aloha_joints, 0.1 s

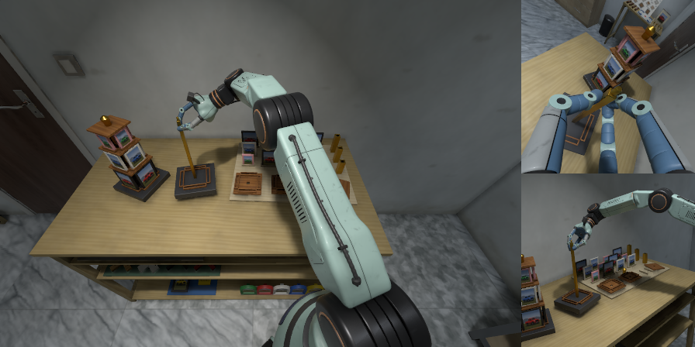R joints 14 56 48 64 76 -14, 733 38 312, 31 81 -50, 94 -35 1, 4, tips 0 -16 145, 0 4 144, -8 4 147. Torso joints 312. Base. Head -34 47. Camera 38 166 764, 56 -38 -74, -56 -83 0
[0.247, 0.974, 0.831, 1.118, 1.320, -0.236, 0.03, 0.000, -0.016, 0.145, 0.000, 0.004, 0.144, -0.008, 0.004, 0.147, 0.312, 0.000, 0.000, 0.000, -0.593, 0.826]

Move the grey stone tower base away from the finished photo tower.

[0.251, 0.961, 0.846, 1.121, 1.327, -0.235, 0.41, 0.000, 0.024, 0.111, -0.038, -0.022, 0.086, 0.038, -0.022, 0.083, 0.313, 0.000, 0.000, 0.000, -0.592, 0.826]
